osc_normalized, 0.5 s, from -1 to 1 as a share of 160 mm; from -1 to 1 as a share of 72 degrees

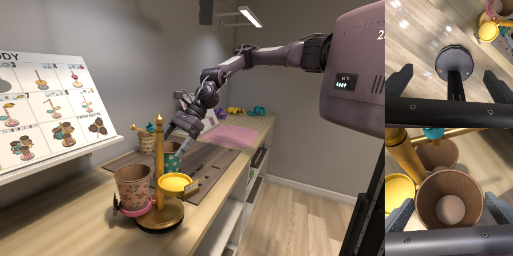R 552 -183 200, 59 30 -75, 46 -89 1, 110. L 499 117 521, 0 0 -100, 0 -100 0, 110. Base. Camera 557 398 443, -12 -95 -29, -99 12 4

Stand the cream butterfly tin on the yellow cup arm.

[-0.228, -0.366, 0.240, 0.001, 0.001, -0.040, -1.00, -0.004, -0.001, 0.002, 0.000, 0.000, 0.000, -1.00, 0.000, 0.000, 0.000]
